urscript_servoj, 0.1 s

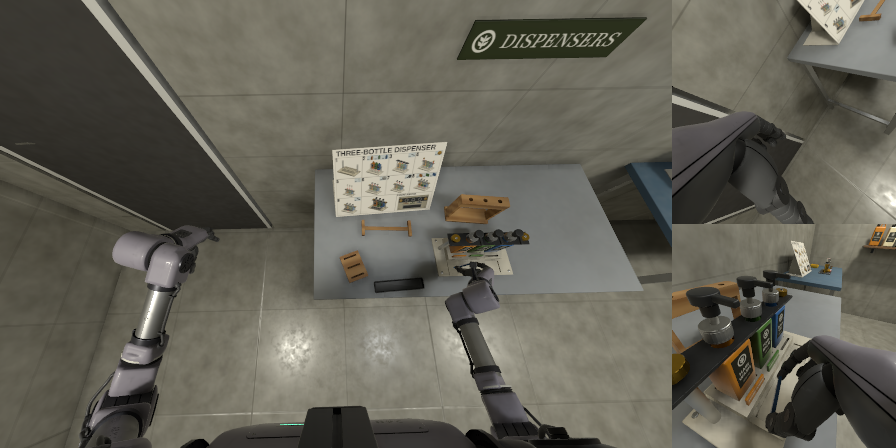R joints -23 23 92 -19 -48 120, 356 -491 78, 48 13 -87, 9 -99 -9, 30, tips 14 15 124, 23 73 125, 5 45 62, -12 43 56, -28 40 51. L joints -6 35 122 29 -88 -2, 394 405 240, -22 22 -95, -92 26 28, 96, tips 15 12 123, 26 -105 124, 5 -106 125, -16 -106 122, -40 -102 103. Torso joints 729. Base. Camera 216 -1 916, 36 -1 -93, -3 -100 0
servoj([-0.3957, 0.4090, 1.6011, -0.3380, -0.8347, 2.0948]) # right
rq_move(177) # right
set_thumb([0.014, 0.015, 0.124]) # right
set_index([0.023, 0.073, 0.125]) # right
set_middle([0.005, 0.045, 0.062]) # right
set_ring([-0.012, 0.043, 0.056]) # right
set_little([-0.028, 0.040, 0.051]) # right
servoj([-0.1125, 0.6131, 2.1224, 0.5101, -1.5444, -0.0427]) # left
rq_move(0) # left
set_thumb([0.015, 0.012, 0.123]) # left
set_index([0.026, -0.105, 0.124]) # left
set_middle([0.005, -0.106, 0.125]) # left
set_ring([-0.016, -0.106, 0.122]) # left
set_little([-0.040, -0.102, 0.103]) # left
set_torso([0.729])
set_base([0.000, 0.000, 0.0000])

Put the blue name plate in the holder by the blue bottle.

servoj([-0.3854, 0.4971, 1.5555, -0.2671, -0.7900, 2.1991]) # right
rq_move(216) # right
set_thumb([0.017, 0.036, 0.120]) # right
set_index([0.021, 0.054, 0.120]) # right
set_ring([-0.012, 0.042, 0.056]) # right
set_little([-0.027, 0.040, 0.051]) # right
